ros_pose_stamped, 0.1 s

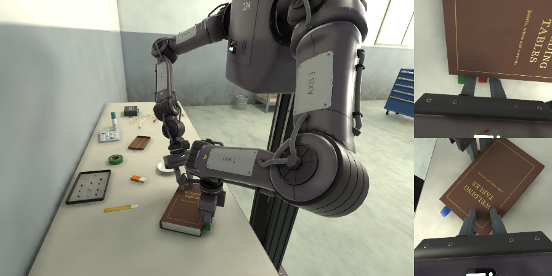R 269 -21 50, -15 47 -87, 95 30 0, 28. L 225 126 17, 0 0 -100, -46 -89 0, 25. Base. Camera 388 595 541, -26 -86 -43, -96 27 5
right_pose: {position: {x: 0.2695, y: -0.0206, z: 0.0502}, orientation: {x: -0.573, y: -0.779, z: -0.152, w: 0.206}}
right_gripper: {position: 0.0279}
left_pose: {position: {x: 0.2254, y: 0.1260, z: 0.0173}, orientation: {x: -0.971, y: 0.238, z: 0.000, w: 0.001}}
left_gripper: {position: 0.0248}
base: {forward: 0.0000, left: 0.0000, turn_left: 0.000}

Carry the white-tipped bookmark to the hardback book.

right_pose: {position: {x: 0.2709, y: -0.0260, z: 0.0359}, orientation: {x: -0.576, y: -0.781, z: -0.144, w: 0.195}}
right_gripper: {position: 0.0277}
left_pose: {position: {x: 0.2250, y: 0.1260, z: 0.0173}, orientation: {x: -0.971, y: 0.239, z: 0.001, w: 0.001}}
left_gripper: {position: 0.0318}
base: {forward: 0.0001, left: 0.0000, turn_left: 0.000}
